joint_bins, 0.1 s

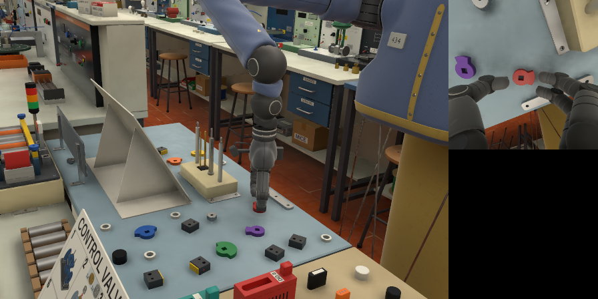R joints 100 21 -118 117 -64 -2 -55, 612 -28 24, -1 0 -100, -53 -85 0, 49, tips 0 -37 160, 15 35 161, -15 35 161. Torso joints 692. Base. Camera 1208 801 567, -47 -80 -37, -87 49 3

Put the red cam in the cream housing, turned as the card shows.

127 128 127 127 129 127 128 81 128 128 128 128 128 128 128 128 128 128 128 128 128
